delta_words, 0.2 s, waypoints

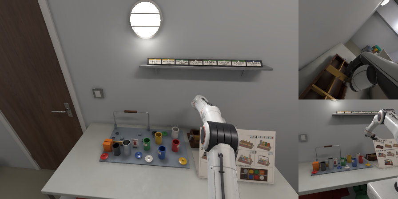R 468 673 695, 5 99 -10, 100 -5 -3, 0, tips 21 57 176, 33 78 178, 9 78 178, -14 60 80, -31 60 72. Base. Camera 785, 0 49 87, 100 0 0

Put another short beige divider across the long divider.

R down 1t502519493i499491497m499491496r500500500l501500500 B500500500
